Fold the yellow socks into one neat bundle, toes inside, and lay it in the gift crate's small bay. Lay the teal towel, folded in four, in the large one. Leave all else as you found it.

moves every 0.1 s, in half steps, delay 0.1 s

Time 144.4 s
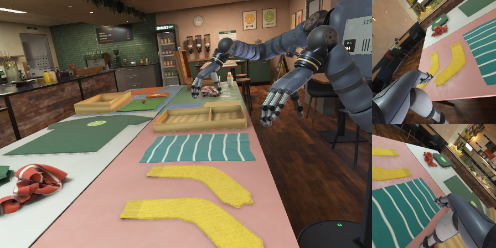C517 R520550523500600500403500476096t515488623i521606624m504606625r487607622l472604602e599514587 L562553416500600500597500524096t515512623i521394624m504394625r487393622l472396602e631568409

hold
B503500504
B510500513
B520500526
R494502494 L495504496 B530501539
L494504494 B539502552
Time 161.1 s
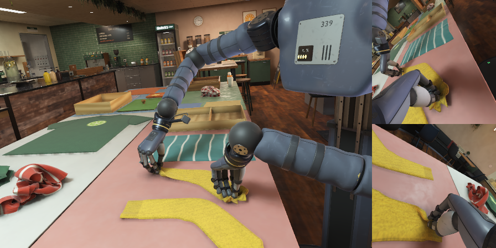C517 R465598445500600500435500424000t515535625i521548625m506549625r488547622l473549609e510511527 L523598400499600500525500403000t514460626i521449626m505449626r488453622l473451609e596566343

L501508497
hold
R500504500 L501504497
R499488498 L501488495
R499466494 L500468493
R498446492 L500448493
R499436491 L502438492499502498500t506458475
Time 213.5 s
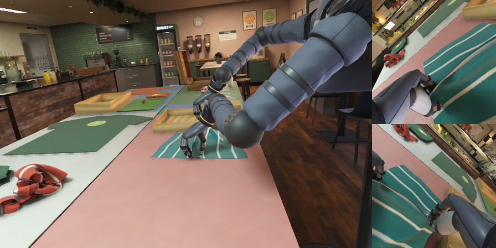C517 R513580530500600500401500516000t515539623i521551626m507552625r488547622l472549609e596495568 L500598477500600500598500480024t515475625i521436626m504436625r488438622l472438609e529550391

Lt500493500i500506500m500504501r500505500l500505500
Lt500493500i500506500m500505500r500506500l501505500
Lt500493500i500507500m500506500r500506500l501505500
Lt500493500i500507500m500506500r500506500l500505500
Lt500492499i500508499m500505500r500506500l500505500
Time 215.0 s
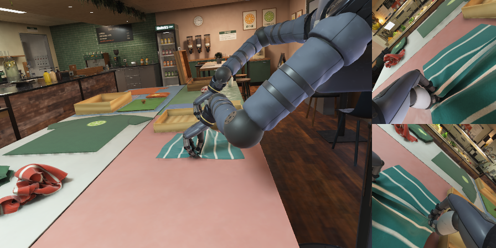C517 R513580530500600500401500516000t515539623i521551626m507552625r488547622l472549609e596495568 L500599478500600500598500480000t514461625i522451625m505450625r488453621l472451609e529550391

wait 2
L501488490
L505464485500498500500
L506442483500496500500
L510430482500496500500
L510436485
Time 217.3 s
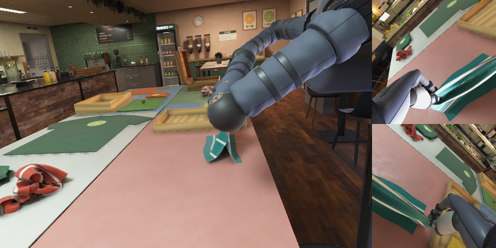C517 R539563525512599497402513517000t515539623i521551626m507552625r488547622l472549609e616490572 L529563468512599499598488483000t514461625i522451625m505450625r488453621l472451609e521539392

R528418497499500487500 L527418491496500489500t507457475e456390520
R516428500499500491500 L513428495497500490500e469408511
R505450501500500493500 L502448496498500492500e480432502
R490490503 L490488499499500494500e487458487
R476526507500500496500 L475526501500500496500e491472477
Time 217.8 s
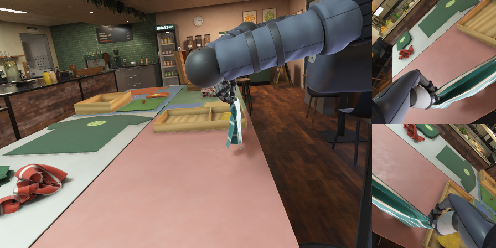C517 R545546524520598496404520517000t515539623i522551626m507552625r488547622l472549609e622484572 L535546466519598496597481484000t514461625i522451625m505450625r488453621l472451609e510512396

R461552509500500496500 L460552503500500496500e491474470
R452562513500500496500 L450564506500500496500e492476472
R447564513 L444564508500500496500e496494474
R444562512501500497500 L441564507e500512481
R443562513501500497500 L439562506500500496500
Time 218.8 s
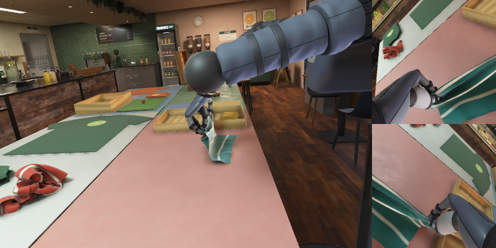C517 R517576529527596494405527516000t515539623i522551626m507552625r488547622l472549609e592489567 L507576471527596495595473484000t514460625i522451625m505450625r488453621l472451609e509514388

R435552516501500497500e435522469 L431554509498500497500
R432550515 L429552510501500497500
R429546514502500499500 L426548509501500497500
R429544514501500497500 L425542507
R426536516 L424536509
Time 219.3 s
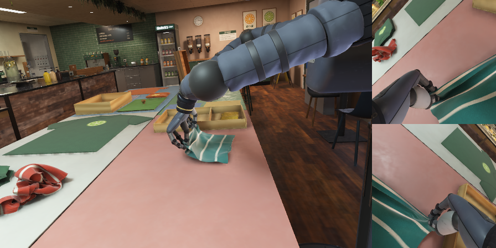C517 R499589532530595494406530516000t515539623i522551626m507552625r488547622l472549609e576497558 L489589474530595494594469484000t514460625i522451625m505449625r488453621l472451609e511520393

R429530517502500499500 L426530509500498500500
R439520515 L437522507e509500539
R454512513 L449514505501500502500
R475506508 L471504501
L489502497
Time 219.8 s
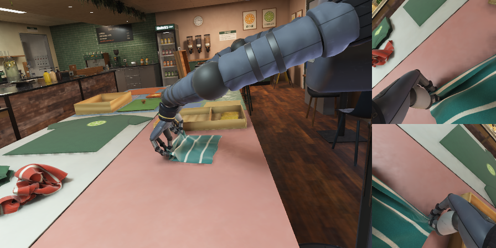C517 R483595535531595494406531516000t515539623i522551626m507552625r488547622l472549609e563507545 L473595477531595494594469484000t514460625i522451625m505449625r488453621l472451609e514521403

hold
hold
Rt505537480 L495500499
R492496507502500503500t504532484i498481491m498491495r499503500l499503501 L486498499500500504500t506463480i497519490m500508495r499497501l499497501
R483492510503500510500t501510495i499500498m498504499r499511501l498512501 L478494499501500509500t503486493i499501498m499494499r500491501l498488502
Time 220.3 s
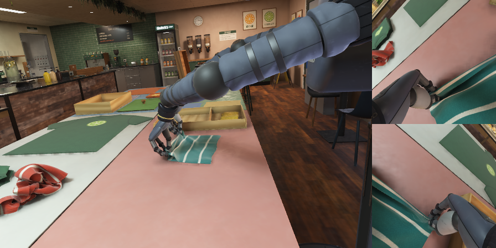C517 R482595535530595494406531516000t515539623i522551626m507552625r488547622l472549609e563508544 L473595477530595494594470484000t514460625i522451625m505449625r488453621l472451609e514521404

R480488510503498512500t500486501i500516501m498516500r499520501l499523501 L475490501503500512500t501513500i500481501m499485501r499476501l499476501
R482484509503498512500t500479501i500519500m499521500r500521500l500523500 L475484501503498512500t501522500i500477501m499482500r500479500l501478499
R481472504503500512500t500475502i500520499m499519501r501513499l501513499 L478476502503498512500t501527501i499479499m499483500r501487499
R482462501504500514500t500487501i500511499m500509500r501509499l502507499e504472511 L482464501504500514500t500514500m500489500r501492499l501493499
R490442495505498516500t500496500r500506499l501504499e513458522 L488442496503502517500t500504500i499497499
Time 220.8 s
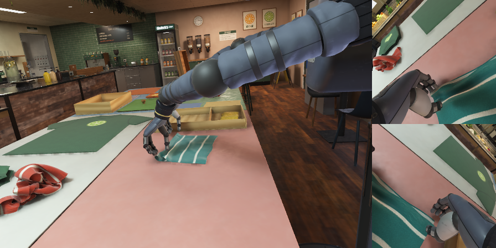C517 R477591536520598497403520517038t515520624i521572625m504574625r487570622l471573610e563506545 L466591478520598496597480484037t515480624i521427626m504429625r488430622l472426609e513520403

R500426484502492515500t500501500e522446529 L496426489503506517500t500499500
R516426453501482513500r500502500e528450532 L506428471503512512500
R533436422499470510500e528458527 L518438452502520508500e482466415
R542454403498462504500e521468520 L524452439503524505500e487470405
R543460397498460501500e513472511 L522462436504526502500e496476407
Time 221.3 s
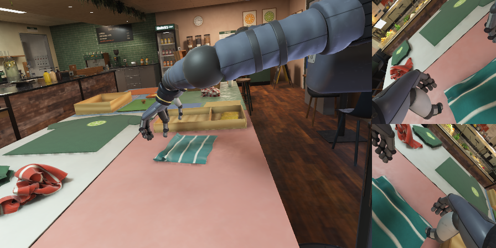C517 R480573525508600500400508500040t515519624i521575625m504574625r487575622l472577609e569494552 L467573470507600498596492473040t515481624i521426625m504425625r488425621l472424610e509512389

R547470395498458501500e507480503 L524472435502528499500e502482410
R545468396498458501500 L525468436502528499500e506476413
R546470398498458501500 L527468437500528500500e513480413
R545468396497458502500 L526468435501528502500e518482417
R545468396496460500500 L525468436503526501500e522480419
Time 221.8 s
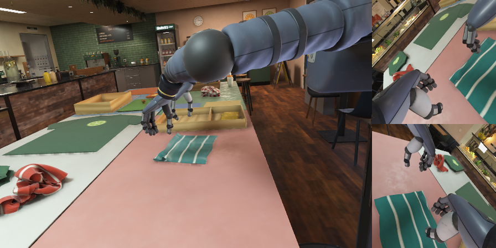C517 R492565497506600502408506462040t515519624i521575625m504574625r488575622l472577609e570488553 L474565453505600498586494449040t515481624i521426625m504425625r488425621l472424610e510505365

R547468395497460499500 L524470435500526500500
R547470395498458501500 L525470436500528500500
R545472396498458501500 L526472435502528499500
R545476396498460501500 L525476433502526499500
R547478395498462501500e463492457 L525480433501526502500
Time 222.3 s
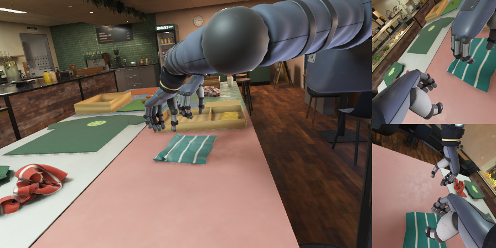C517 R505557468504600502429504430040t515519624i521575625m504574625r488575622l472577609e565485548 L481557435504600498570496429040t515481624i521426625m504425625r488425621l472424610e517500343

R548484394498460501500e462490453 L525482433501526502500
R546484393498460501500e460500449 L525484433501526502500
R548486394497460499500e460508445 L525486433502528499500
R547486395496458500500e460504438 L526486435502528499500
R547488395497458502500 L526488435501528502500
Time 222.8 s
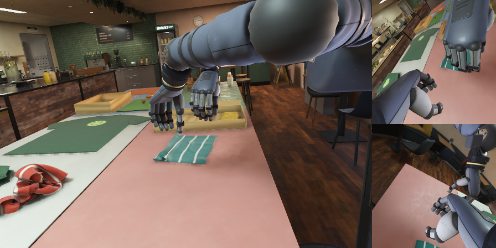C517 R517552440502600502460503408040t515519624i521575625m504574625r488575622l472577609e555484535 L487552417502600499550498414040t515481624i521426625m504425625r488425621l472424610e530497326

R546486393498460501500 L525486433501528502500
R548488394498460501500 L527488432500528500500
R547488395498460501500 L525488433500526500500
R543488404498462501500 L524488439501524502500
R537488415497466502500e480552428 L522490447501522502500
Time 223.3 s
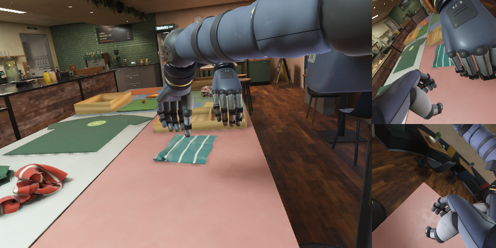C517 R530549411500600501497501400040t515519624i521575625m504574625r488575622l472577609e545487514 L494549399500600500528500404040t515481624i521426625m504425625r488425621l472424610e545496313

R530490433497474502500e487558440 L518492459500518500500
R522494454498482501500e494538455 L510494471499514498500e520496490
R512496477 L505496485e509494495
L502498496500502500500e503494498
hold
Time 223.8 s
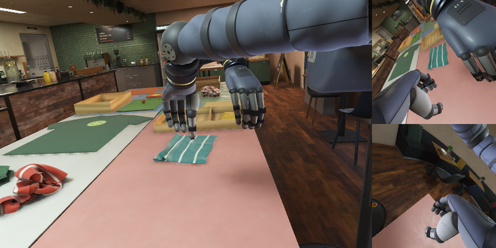C517 R536547397499600500515500401040t515519624i521575625m504574625r488575622l472577609e542496499 L498547391500600500515500401040t515481624i521426625m504425625r488425621l472424610e553494309

hold
L498500501
R500500500
R500504500e500506500 L500504500e500504500
R500516500e500518500 L500516500e500516500
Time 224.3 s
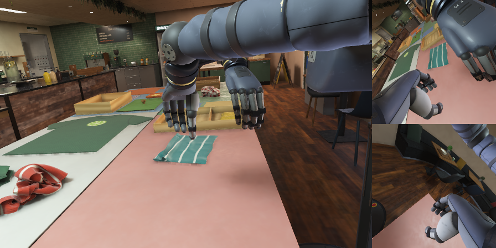C517 R536547397499600500515500401040t515519624i521575625m504574625r488575622l472577609e542496499 L498547391500600500515500401040t515481624i521426625m504425625r488425621l472424610e553494309

R500532500e500532500 L501532502e500530500
R500546500e500542500 L500546500e500538500
R500548500e500544500 L500548500e500540500
R500542500e500540500 L500542500e500540500
R501536502e500538500 L501536502e500540500
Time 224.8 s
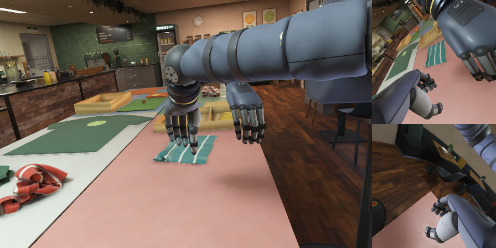C517 R536557397499600500515500401040t515519624i521575625m504574625r488575622l472577609e542505499 L498558391500600500515500401040t515481624i521426625m504425625r488425621l472424610e553502309

R501536502e500538500 L501536502e500540500
R500538500e500540500 L500540500e500540500
R500534500e499536498 L500534500e500538500
R500518500e500524500 L500518500e500528500
Re500510500
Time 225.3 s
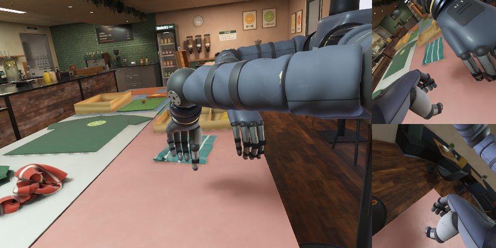C517 R536567397499600500515500401040t515519624i521575625m504574625r488575622l472577609e542515499 L498567391500600500515500401040t515481624i521426625m504425625r488425621l472424610e553513309

hold
hold
hold
hold
B500500497
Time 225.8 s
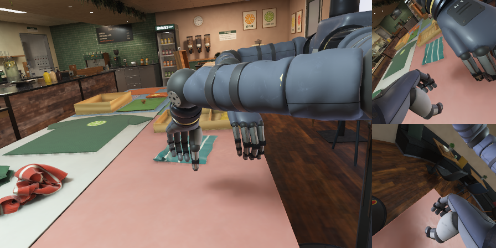C517 R536567397499600500515500401040t515519624i521575625m504574625r488575622l472577609e542517499 L498567391500600500515500401040t515481624i521426625m504425625r488425621l472424610e553514309

B500500491
B500500482
B500500473
L499500503 B500500465
B500500458
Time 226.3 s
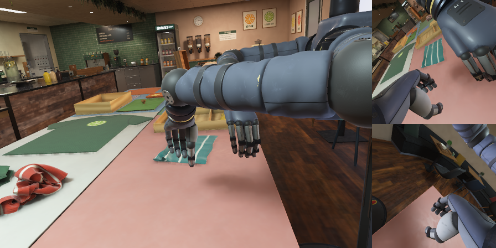C517 R534567403499600500509500400040t515519624i521575625m504574625r488575622l472577609e545517503 L495567398500600500509500400040t515481624i521426625m504425625r488425621l472424610e547514313

R501500502 B500500452
L501500502 B500500445
B500500439
R499500503 L502500503 B500500433
B500500429
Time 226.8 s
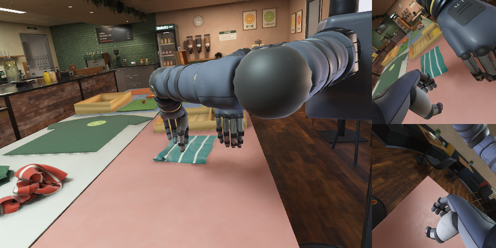C517 R530567421499600500489500401040t515519624i521575625m504574625r488575622l472577609e560517517 L491567425500600500489500401040t515481624i521426625m504425625r488425621l472424610e526514329

B500500424
B500500421
L501498502 B500500419
R503500501 B500500418
B500500417
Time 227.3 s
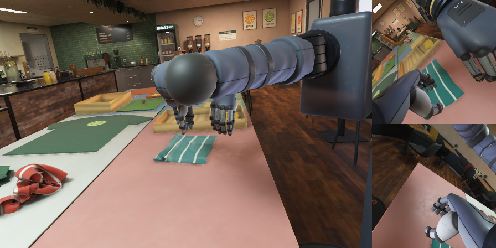C517 R531567449499600500460500408040t515519624i521575625m504574625r488575622l472577609e587517531 L495567464500600500461500408040t515481624i521426625m504425625r488425621l472424610e501514361

L500500500 B500500416
B500500417
B500500420
B500500423
B500500426
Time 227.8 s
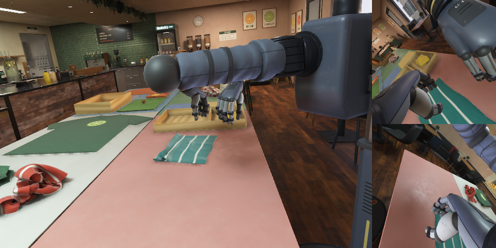C517 R541567476499600500434500425040t515519624i521575625m504574625r488575622l472577609e619517538 L511567501500600500435500424040t515481624i521426625m504425625r488425621l472424610e485514402

B500500430
B500500435
B500500441
B500500447
L499500498 B500500454
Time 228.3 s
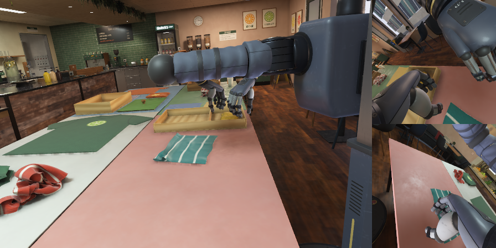C517 R554567495500600500418500443040t515519624i521575625m504574625r488575622l472577609e646517535 L532567526500600500418500443040t515481624i521426625m504425625r488425621l472424610e482514438

R499500498 B500500462
L499500498 B500500470
B500500478
B500500486
R499498498 L498500497 B500500494
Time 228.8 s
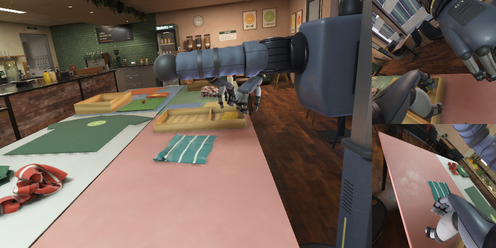C517 R562567503500600501411500453040t515519624i521575625m504574625r488575622l472577609e660517531 L544567537500600500412500453040t515481624i521426625m504425625r488425621l472424610e484514457

B505500502
B515500510
R499502503 B528500519
B539501526
B549501533
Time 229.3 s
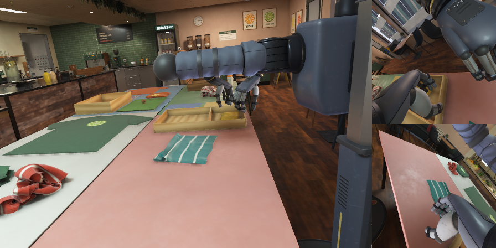C517 R560567508500600501413500451040t515519624i521575625m504574625r488575622l472577609e658517538 L540567541500600501413500450040t515481624i521426625m504425625r488425621l472424610e484514461

L498502504 B556502537
R497500499 B561502540
L497500499 B564502542
R500500500500498500500 B565503542
L500500500 B564503542
